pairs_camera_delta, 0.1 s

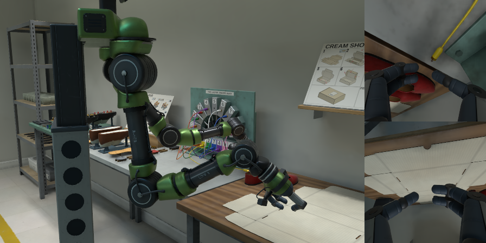R 332 267 1037, 46 74 49, -62 -13 78, 23, tips 0 -20 130, 12 20 130, -12 20 130. L 350 228 1736, 28 96 6, 34 -15 93, 23, tips 0 20 130, 12 -20 131, -12 -20 131. Base. Camera 564, -1 -99 -17

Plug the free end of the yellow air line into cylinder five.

R: position x=+0 y=+0 z=+0 grip=+1 thumb thumb_x=+0 thumb_y=+0 thumb_z=+0 index index_x=+0 index_y=+1 index_z=+0 middle middle_x=+0 middle_y=+0 middle_z=+0 | L: position x=-6 y=+11 z=+21 rotation rx=+0.0 ry=-0.2 rz=-0.4 grip=+1 thumb thumb_x=+0 thumb_y=+0 thumb_z=+0 index index_x=+0 index_y=+0 index_z=+0 middle middle_x=+0 middle_y=+0 middle_z=+0 | base forward=+0 left=+0 turn_left=+0.0
